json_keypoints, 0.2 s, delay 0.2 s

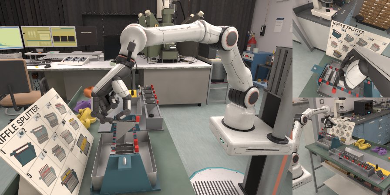R 687 365 214, -28 33 -90, 96 5 -27, 0, tips 25 56 154, 25 86 157, 9 64 88, -14 61 79, -31 60 72. Base. Camera 610 928 509, -3 -94 -35, -100 3 1
{"arm": {"points": [720.0, 325.7, 322.4, 677.3, 364.5, 216.7, 696.5, 365.6, 211.3], "thumb": [24.6, 55.5, 154.3], "index": [25.1, 85.6, 156.6], "middle": [9.4, 64.3, 88.5], "ring": [-14.0, 61.3, 79.1], "little": [-31.3, 59.8, 72.0]}, "base": [0.0, 0.0, 0.000]}

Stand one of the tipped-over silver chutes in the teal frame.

{"arm": {"points": [731.2, 331.4, 320.9, 679.5, 361.4, 216.4, 698.1, 362.3, 209.3], "thumb": [25.7, 59.8, 151.4], "index": [25.1, 83.0, 155.5], "middle": [9.4, 63.8, 90.0], "ring": [-14.4, 60.9, 79.5], "little": [-30.3, 58.8, 72.9]}, "base": [0.0, -0.1, 0.000]}
